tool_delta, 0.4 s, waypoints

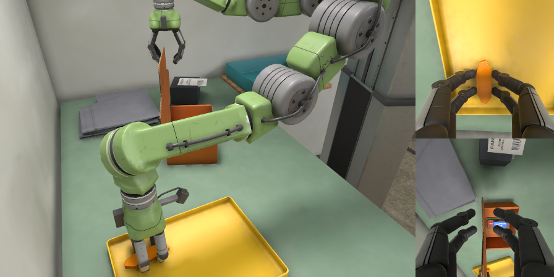R -129 303 950, 0 100 0, 100 0 4, 31, tips 18 -24 146, 18 24 147, -18 24 147, -18 -24 147. L -121 522 386, 0 100 0, 43 0 -90, 26, tips 18 19 147, 18 -23 146, -18 -22 147, -18 21 147. Base. Camera 540, 0 54 84, 100 0 0

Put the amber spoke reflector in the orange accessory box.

R500500500500500500501t500500500i500500500m500500500r500500500 L501501496500501500483t500491496i500514496m500513496r500487495 B500500500
